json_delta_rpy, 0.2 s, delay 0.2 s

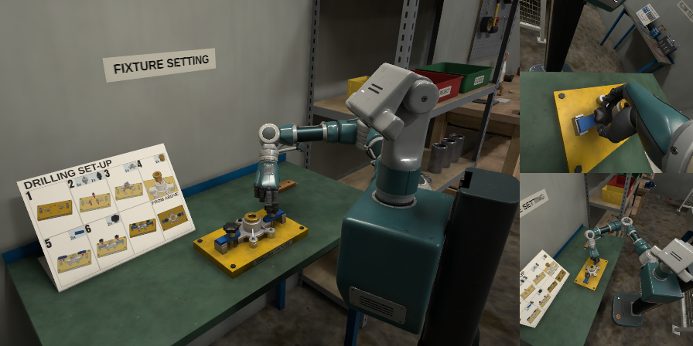R 449 -228 96, 1 0 -100, -48 88 0, 35, tips 12 22 124, 24 73 125, 6 73 125, -10 40 62, -21 39 56. Base. Camera -58 656 678, 48 -77 -42, -85 -53 0

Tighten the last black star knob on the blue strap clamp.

{"arm": {"position": {"x": -0.4, "y": 1.2, "z": 0.0}, "rotation": {"roll": -0.1, "pitch": 0.2, "yaw": -22.0}, "grip": 0.21, "ring": {"ring_x": 0.1, "ring_y": 0.8, "ring_z": -1.9}, "little": {"little_x": -0.3, "little_y": 1.1, "little_z": -1.4}}}
